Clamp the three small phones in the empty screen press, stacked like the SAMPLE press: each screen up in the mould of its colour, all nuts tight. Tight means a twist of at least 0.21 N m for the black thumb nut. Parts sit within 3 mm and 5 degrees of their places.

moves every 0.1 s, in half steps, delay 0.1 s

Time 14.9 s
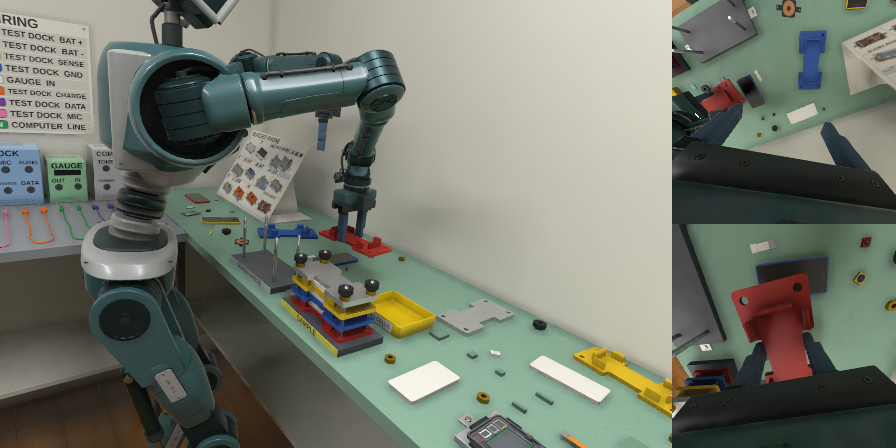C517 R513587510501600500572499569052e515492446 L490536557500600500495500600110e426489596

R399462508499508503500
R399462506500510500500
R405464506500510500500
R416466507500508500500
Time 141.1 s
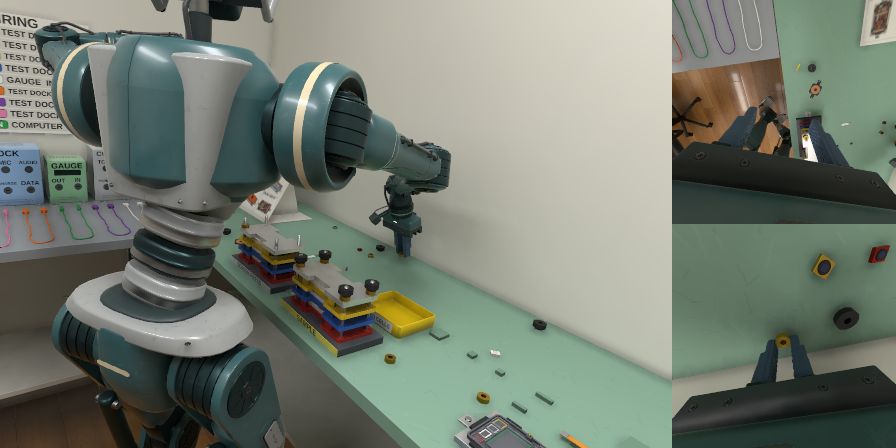C517 R558604545522596517438500579019e551527463 L409536538500600500595500531073e343492504

R438436447
R423456433
R414470427
R414474427
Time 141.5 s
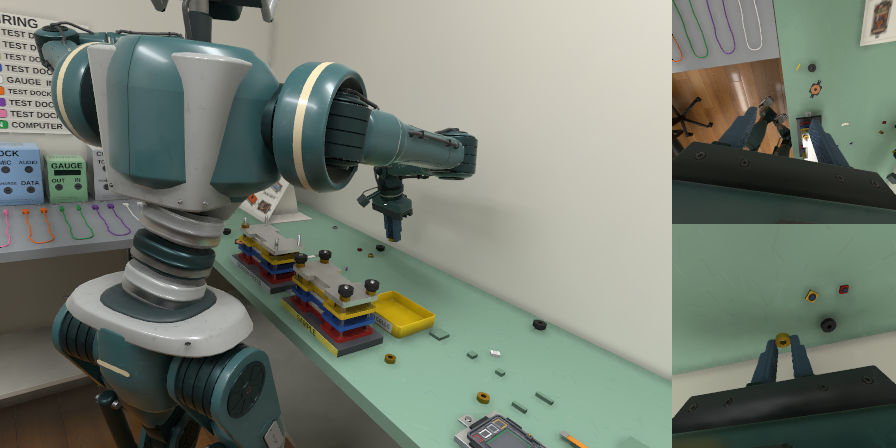C517 R546592536522596518438499579019e558521457 L409536538500600500595500531073e343492504

R414476427
R413474428
R413474428496502501500
R413476428
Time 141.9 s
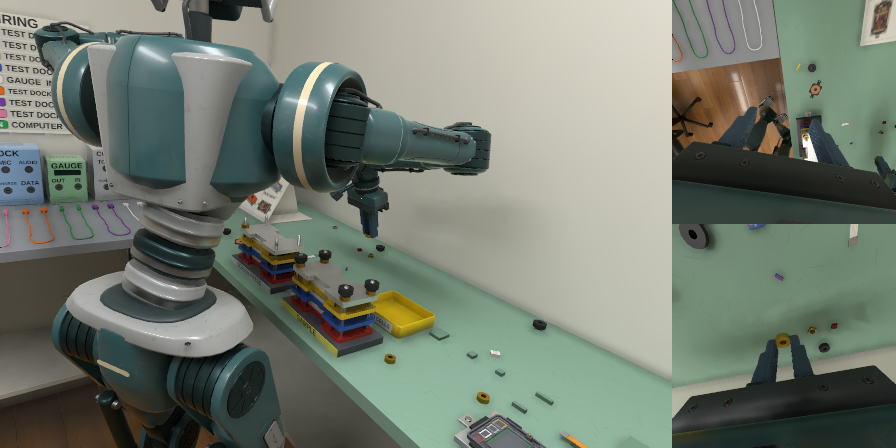C517 R526586519522596518438499579019e562518454 L409536538500600500595500531073e343492504

R410474427
R413474428
R413474428
R413474428
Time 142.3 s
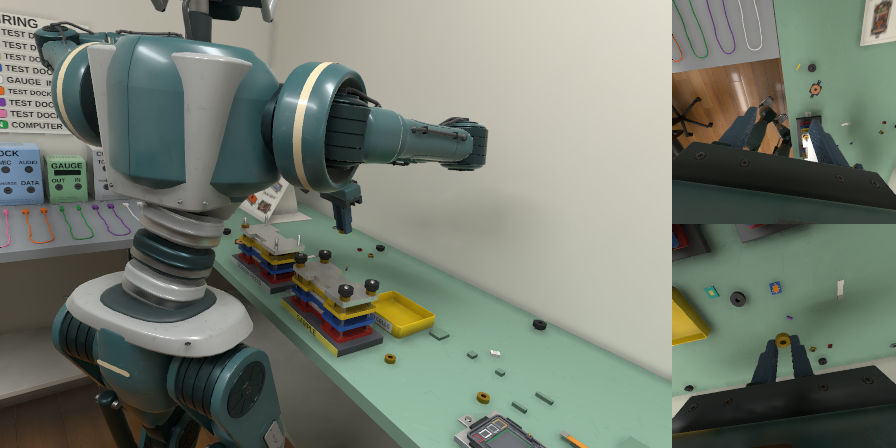C517 R510581506522596517439500579019e560516456 L409536538500600500595500531073e343492504

R416476431
R425480439
R444488453
R468496473
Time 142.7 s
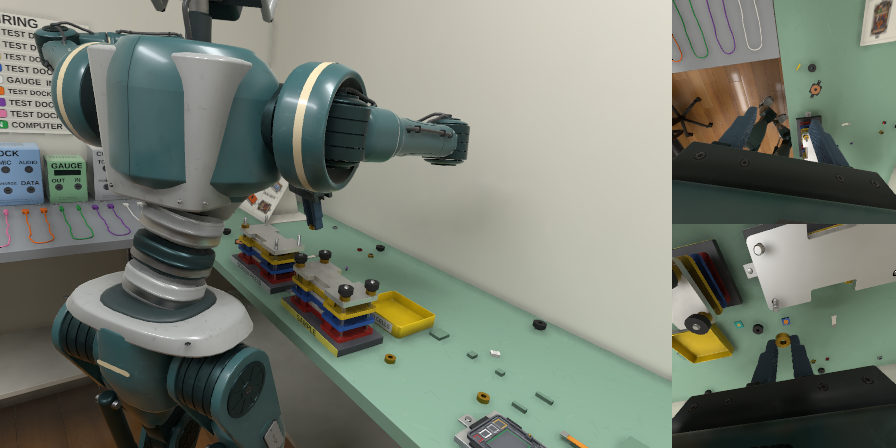C517 R492576492522596517439499579019e553516464 L409536538500600500595500531073e343492504

R485502486
hold
hold
hold
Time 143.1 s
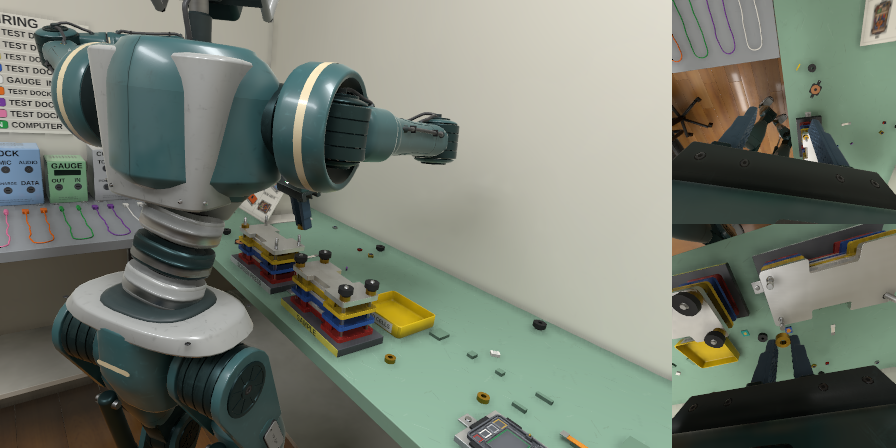C517 R488575488522596517439500579019e550516466 L409536538500600500595500531073e343492504

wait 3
R497508499
R493516498
R493518498
R497514499
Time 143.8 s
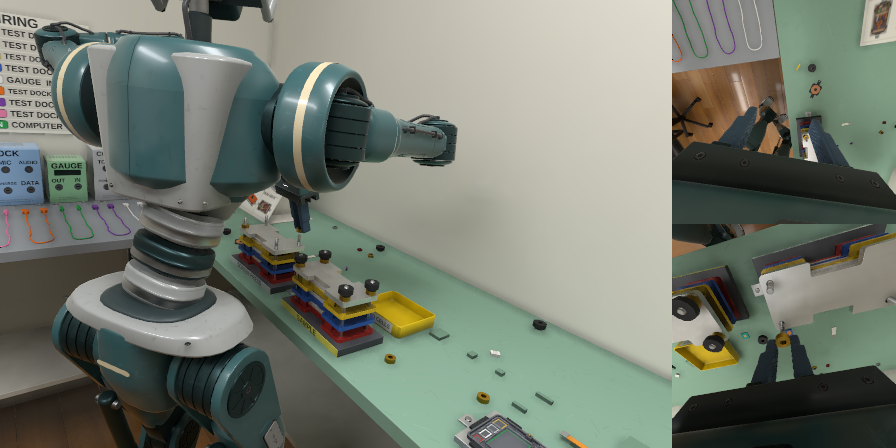C517 R487577488522596517439500579019e549518467 L409536538500600500595500531073e343492504

R500512500
R500514500
R500520500
R500524500
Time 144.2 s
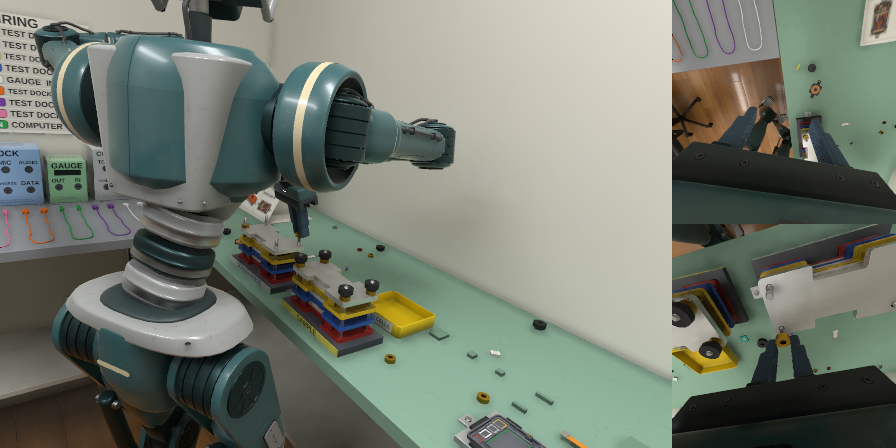C517 R487580488522596517439500579019e549519467 L409536538500600500595500531073e343492504

R500526500
R500522500
R500514500
hold
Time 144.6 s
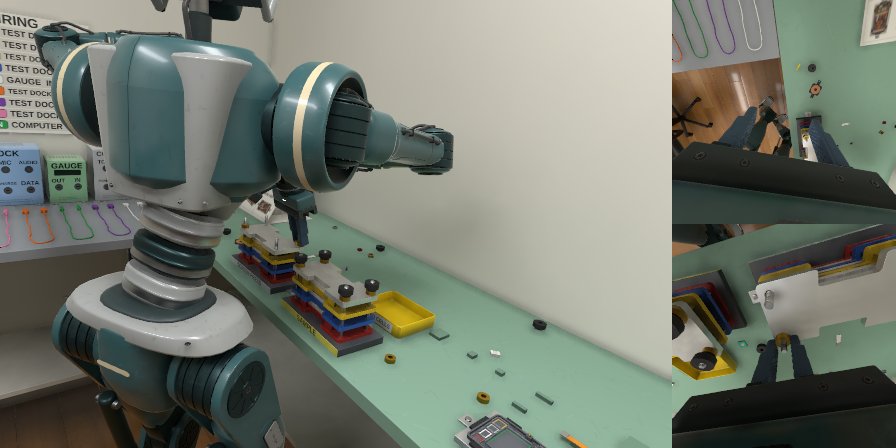C517 R487585488522596517439500579019e548522466 L409536538500600500595500531073e343492504

hold
R500500500500500500514
hold
hold
hold
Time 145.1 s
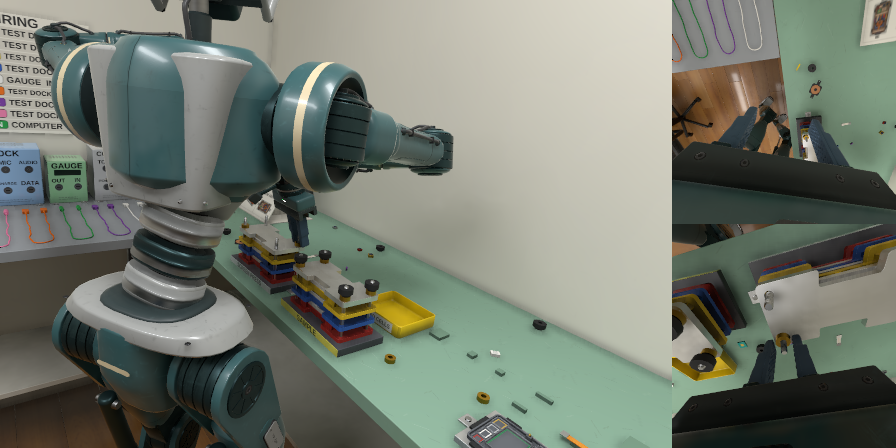C517 R487585488522596517439500579033e548522466 L409536538500600500595500531073e343492504

hold
hold
R498480501
R504460501
R527452499501508502500
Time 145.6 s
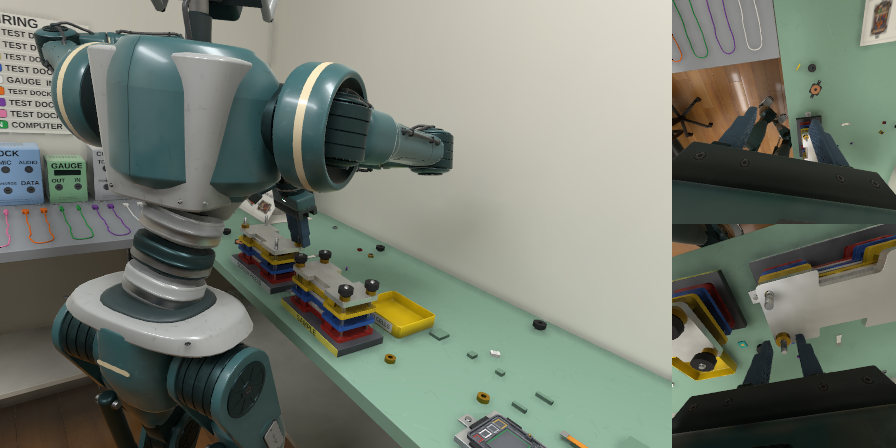C517 R487584488522596517439500579033e548522467 L409536538500600500595500531073e343492504

R559458499502518506503
R592482499503528508500
R615506497503534509500
R625520490504540511500
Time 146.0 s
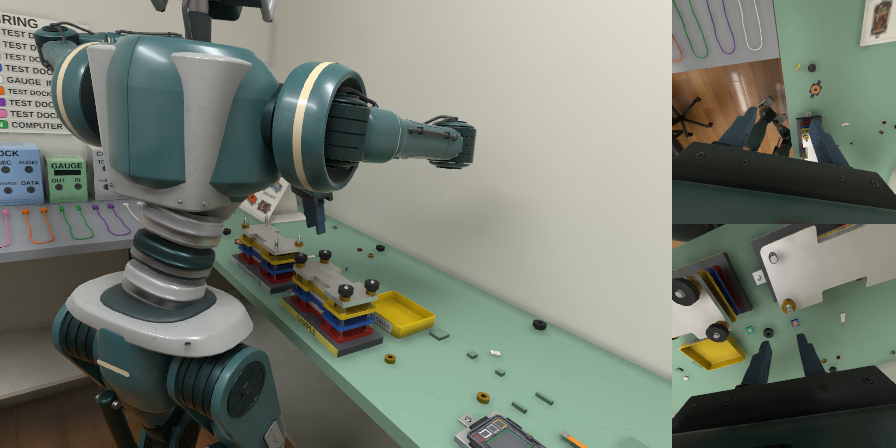C517 R498576488520597516449497586036e559517457 L409536538500600500595500531073e343492504

R624520480506544511500
R621524464506550511500
R611526448504552511500e545496363
R603528430504556513500
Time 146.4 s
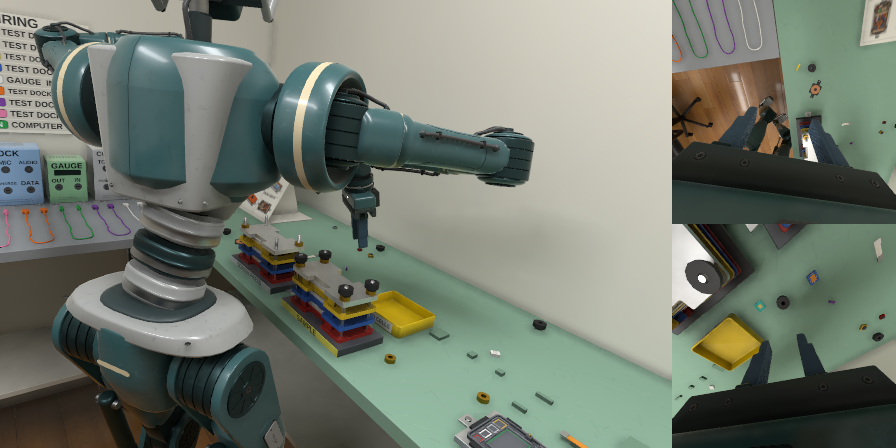C517 R524581483517598513479490597036e574518430 L409536538500600500595500531073e343492504

R589528413504558513500
R573528397502560512500
R562526390502560512500
R555528387501558510500
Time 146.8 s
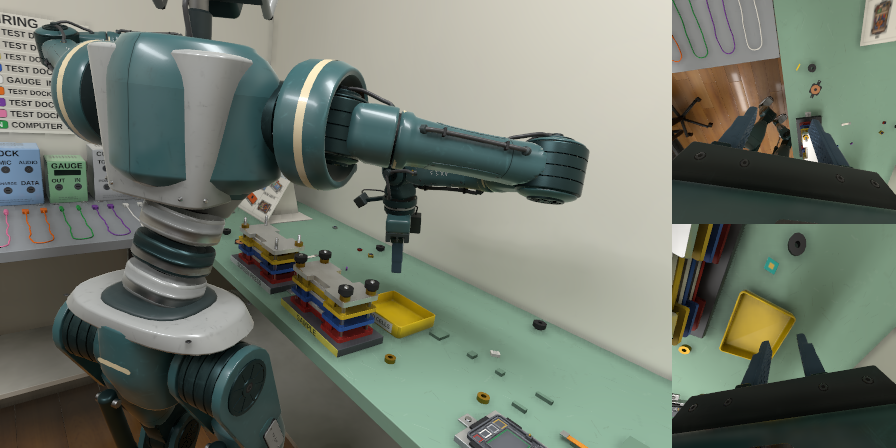C517 R543587465512599510522487597036e578516399 L409536538500600500595500531073e343492504

R550528384499558511500
R548528380499560511500
R549526382499558511500e437462382
R550528380499560509500e431464394
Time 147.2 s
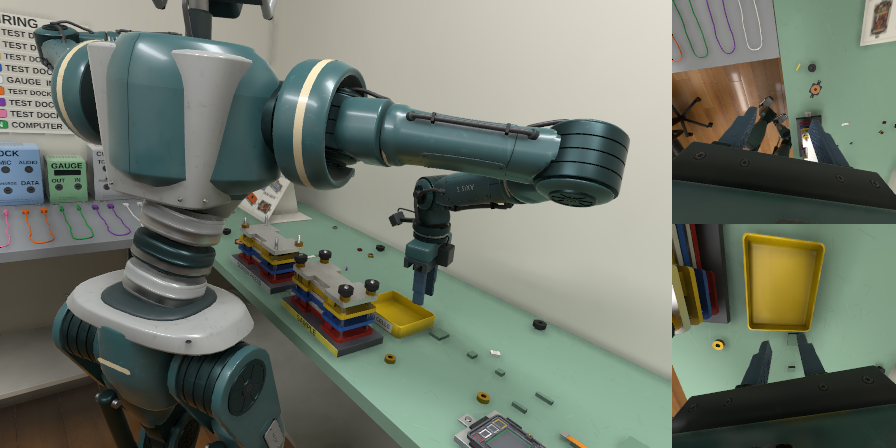C517 R554592440508599507561490579036e570509370 L409536538500600500595500531073e343492504

R548528385499558509500e432468415
R548528380496560508500e432470430
R548526385496558508500
R543524397496552506500
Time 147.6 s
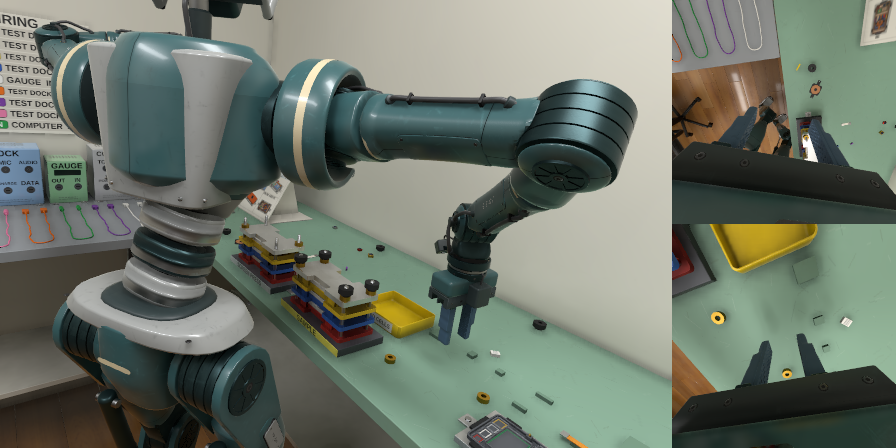C517 R564598415503600503589496545036e555502351 L409536538500600500595500531073e343492504

R537522414496542506500
R522522446497526503500
R512524473498512501500
R504516492500504500500
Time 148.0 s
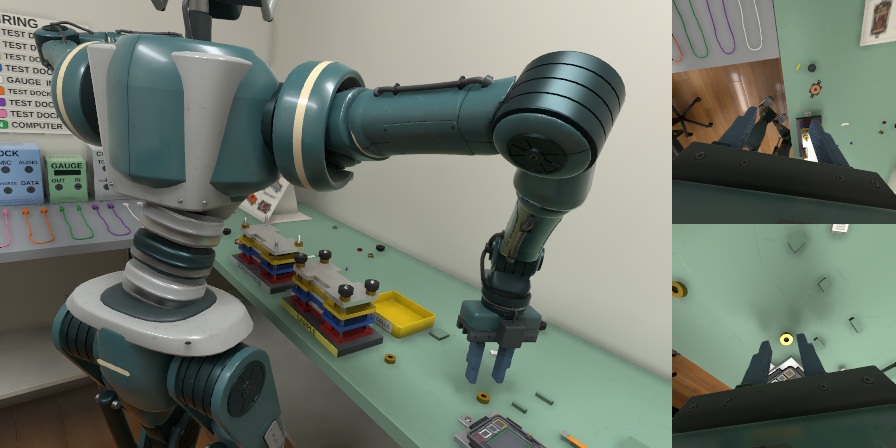C517 R571604396500600500599500515036e548499346 L409536538500600500595500531073e343492504

hold
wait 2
R500500500
Re496506495
hold
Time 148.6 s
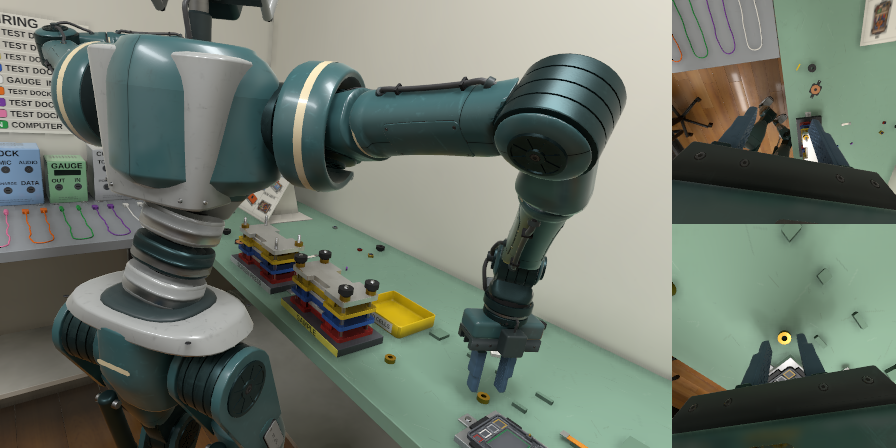C517 R571605396500600500599500514036e548499346 L409536538500600500595500531073e343492504

hold
hold
hold
R500510500
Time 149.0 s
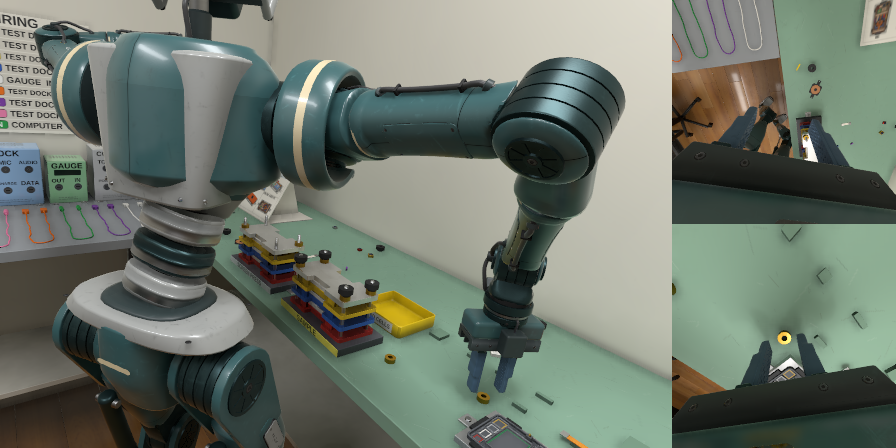C517 R571605396500600500599500514036e548500345 L409536538500600500595500531073e343492504

R500522500
R501524502
R501520502
R500512500
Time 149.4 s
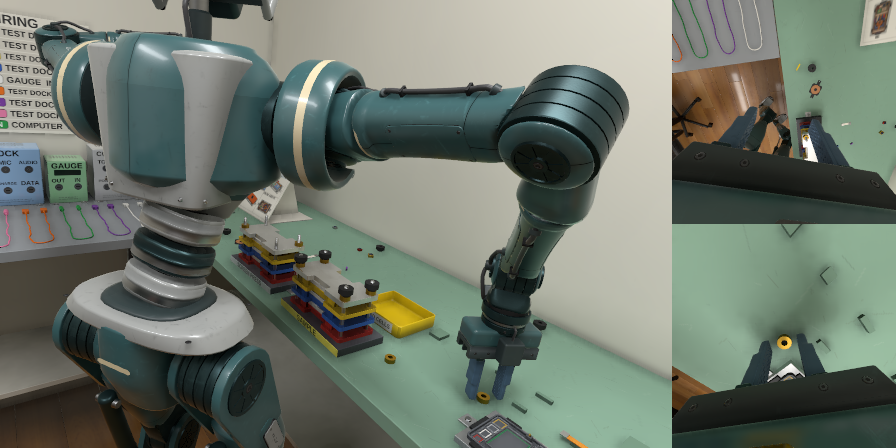C517 R571609396500600500599500514036e550501347 L409536538500600500595500531073e343492504

hold
R500500500
R500500500500500500464
hold
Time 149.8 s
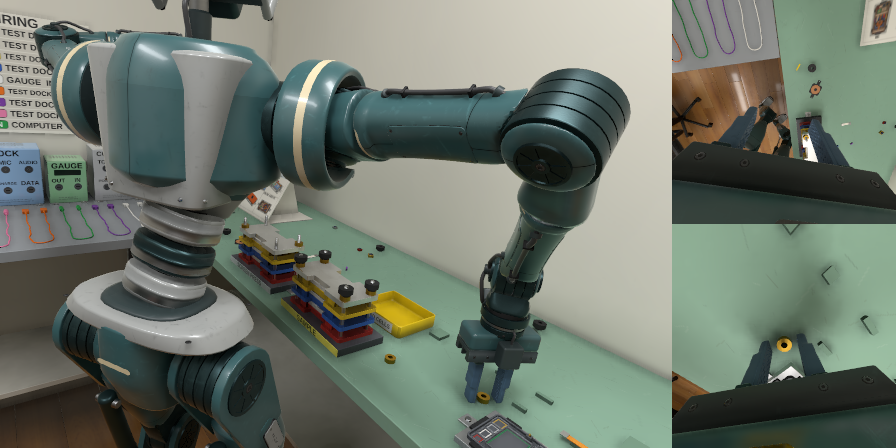C517 R571610396500600500599500514036e551502348 L409536538500600500595500531073e343492504

hold
hold
hold
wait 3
R501476502
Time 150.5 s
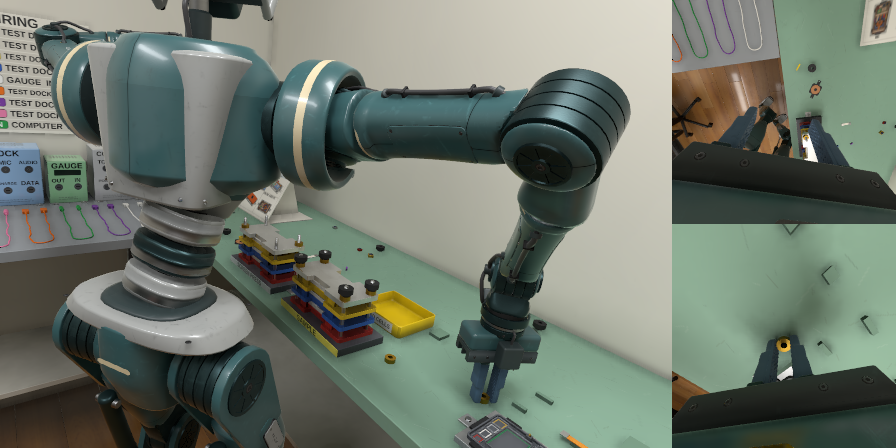C517 R571610396500600500599500514018e551502348 L409536538500600500595500531073e343492504

R496452508500498500500
R484430528500488500500e475482483
R470424556500476500500e490492495
R454440589500462500500e523506518
